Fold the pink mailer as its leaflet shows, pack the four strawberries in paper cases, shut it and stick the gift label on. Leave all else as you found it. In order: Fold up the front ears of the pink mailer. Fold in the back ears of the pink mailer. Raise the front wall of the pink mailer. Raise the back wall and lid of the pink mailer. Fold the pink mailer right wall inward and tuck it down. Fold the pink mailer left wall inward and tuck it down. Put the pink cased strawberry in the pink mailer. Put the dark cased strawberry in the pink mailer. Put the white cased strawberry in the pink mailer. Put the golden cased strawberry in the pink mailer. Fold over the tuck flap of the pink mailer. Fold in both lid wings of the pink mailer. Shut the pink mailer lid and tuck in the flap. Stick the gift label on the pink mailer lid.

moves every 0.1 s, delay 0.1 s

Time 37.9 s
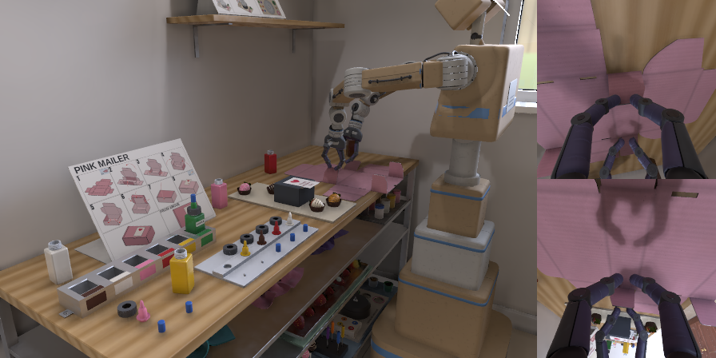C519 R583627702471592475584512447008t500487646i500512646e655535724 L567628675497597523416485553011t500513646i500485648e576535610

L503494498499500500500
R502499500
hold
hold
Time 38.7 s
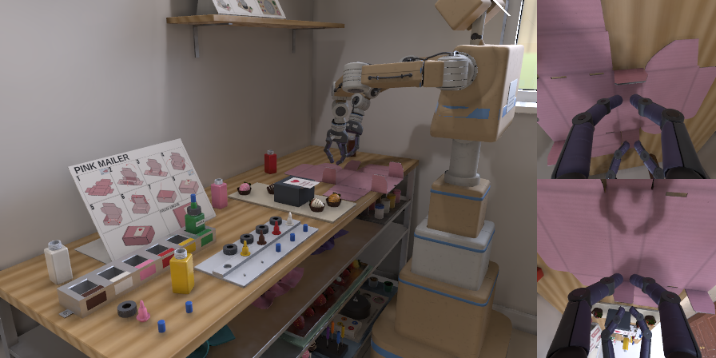C519 R586624707473593477584512447008t500487646i500512646e657532729 L571625679502597526416487553009t500513646i500487647e577536613

R528499547509501495500 L523516539510501491500
R528499546509501495500 L514529523507500495500
R527500545509501495500 L506539509504500498500
R525506541509501496500e509505513 L502538500
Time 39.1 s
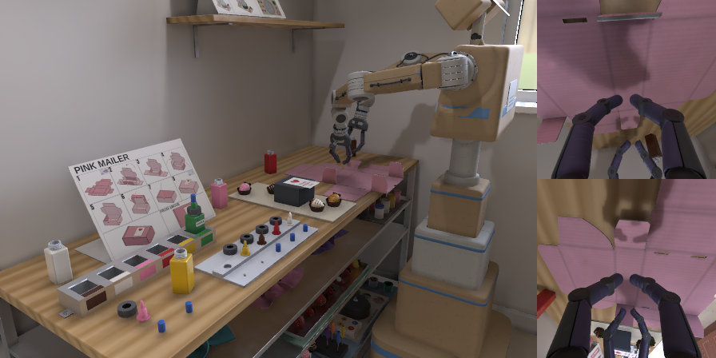C519 R597625727478597489584513447008t500487646i500512646e662528737 L578634693512592536416490553009t500513646i500487647e584547620

R522514535508501496500e506512507 L501529498
R514527520e501525499 L501520498
R506535507 L501514498
R502526499501500500500 L501508498
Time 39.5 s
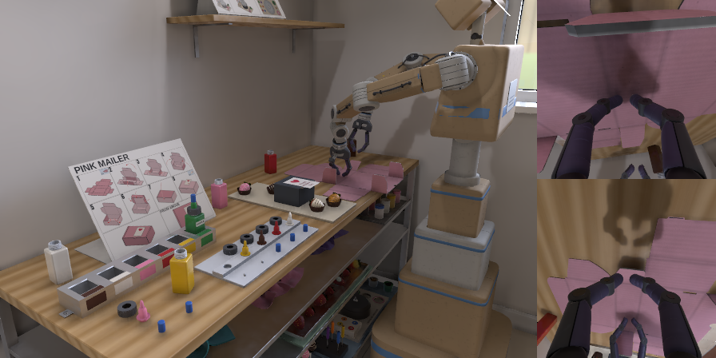C519 R604633739483598497584513447008t500487646i500512646e664536739 L578646694513592537416490553008t500513646i500488646e588553622

Li500499501
Li500499502
Li500498502
Li500498503
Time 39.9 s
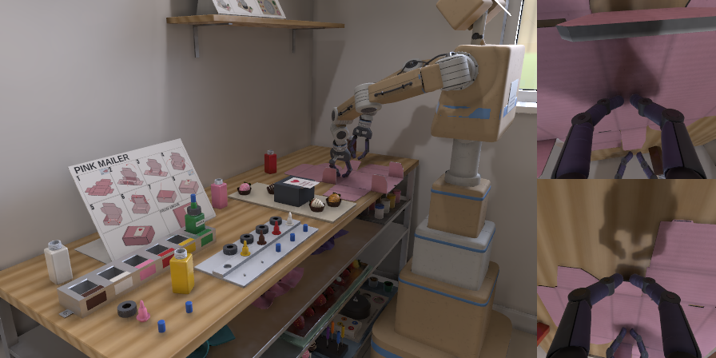C519 R604638739482598498584514448008t500487646i500512646e664538738 L579646694513592537416490553007t500513646i500489645e588553623

R499500497
R497502495501501499500
R496503494 Li500497504
R496501494
R495493492499500501500
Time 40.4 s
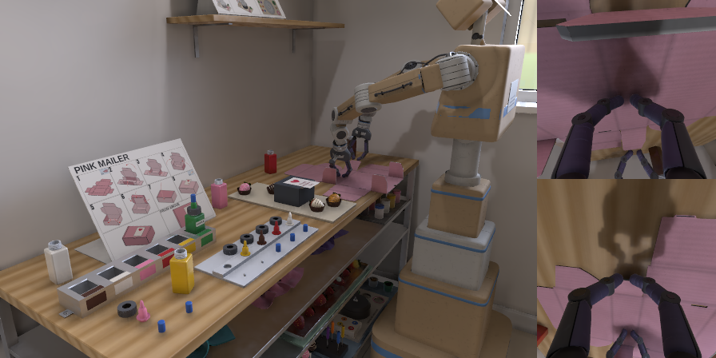C519 R603639737483599499584514447008t500487646i500512646e662540734 L579646694513592537416490553007t500513646i500489645e588553623

R493486487498499502500 Li500496504
R491483483497499502500t500500501
R489485481497499502500i500501501
R488488480497499502500 Li500495504
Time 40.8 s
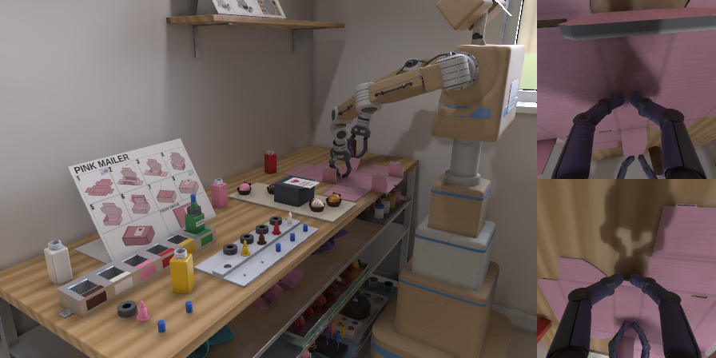C519 R600633734481598497584514447008t500488646i500512646e661536734 L579646693513592537416490553007t500513646i500489646e588553623

R488492478496499502500t500499501 Li500494504
R487499477496500502500
R487507478496500502500
R489515479497499501500 Li500493504
